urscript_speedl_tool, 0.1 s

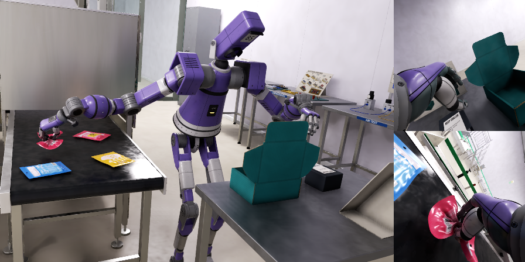R -656 539 1603, -22 90 37, -91 -5 -41, 13, tips 15 27 124, 21 58 126, 4 51 126, -13 48 122. L 536 378 1548, -13 87 -48, -26 44 86, 39, tips 15 -20 124, 24 -74 125, 6 -74 125, -10 -40 66. Base. Camera 612, 2 26 97, 100 -9 0

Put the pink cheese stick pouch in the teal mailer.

speedl(in_tool([-0.047, 0.005, -0.101, 0.00, 0.00, 0.00]), a=5) # right
rq_move(255) # right
set_thumb([0.000, -0.009, 0.005]) # right
set_index([0.000, 0.000, 0.000]) # right
set_middle([0.000, 0.000, 0.000]) # right
set_ring([0.000, -0.010, 0.000]) # right
speedl(in_tool([0.000, 0.000, 0.000, 0.00, 0.00, 0.00]), a=5) # left
rq_move(151) # left
set_thumb([0.000, 0.000, 0.000]) # left
set_index([0.000, 0.000, 0.000]) # left
set_middle([0.000, 0.000, 0.000]) # left
set_ring([0.000, 0.000, 0.000]) # left
set_base([0.000, 0.000, 0.00])
